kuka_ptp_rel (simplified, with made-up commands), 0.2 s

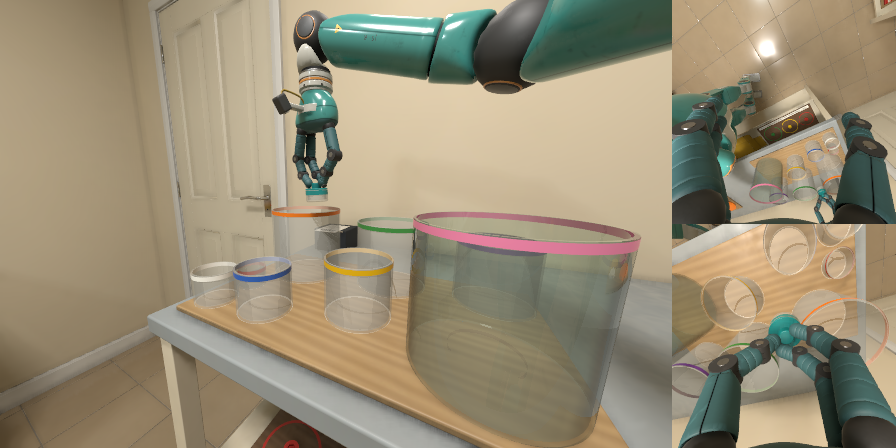R joints 98 59 -62 70 -86 106 -158, 556 -274 1093, -1 -1 -100, 98 21 -1, 1, tips 0 -12 145, 12 14 147, -12 -3 143. L joints 134 79 -83 94 -55 113 44, 387 268 1271, 1 0 -100, 100 -8 1, 126, tips 0 75 145, 12 -74 147, -12 -74 147. Torso joints 474. Base. Head -35 10. Camera 183 -54 1083, 81 -57 -17, -57 -82 0

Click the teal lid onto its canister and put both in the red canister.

R: PTP_REL {A1 0.01, A2 0.01, A3 0.01, A4 0.05, A5 0.01, A6 0.01, A7 0.05}
R: GRIP(0.0)
SET_base({forward 4.9, left 2.0, turn_left 0.48})
